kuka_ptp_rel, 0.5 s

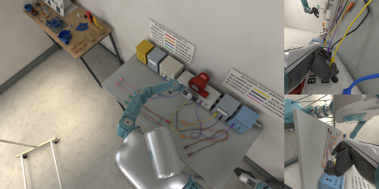R joints 20 98 -41 96 155 -61 -157, 376 -422 138, 58 27 -77, -42 91 0, 13, tips 17 27 106, 18 66 108, 7 44 74. L joints 61 30 -62 61 109 -47 -107, 616 126 49, 53 -23 -81, 18 97 -16, 1, tips 22 -35 106, 18 -58 108, 7 -45 63. Torso joints 352. Base. Camera 24 -63 1358, 23 35 -91, 69 -72 -11

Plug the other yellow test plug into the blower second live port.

R: PTP_REL {A1 0.05, A2 0.45, A3 -0.46, A4 0.25, A5 0.58, A6 0.18, A7 -0.58}
R: GRIP(13.0)
L: PTP_REL {A1 -1.11, A2 1.82, A3 -0.68, A4 4.40, A5 -1.20, A6 1.45, A7 2.79}
L: GRIP(0.0)
L: SET_thumb({thumb_x 1.8, thumb_y 17.1, thumb_z 9.8})
L: SET_index({index_x -3.9, index_y -17.2, index_z 10.9})
SET_base({forward 0.4, left 0.0, turn_left -0.01})
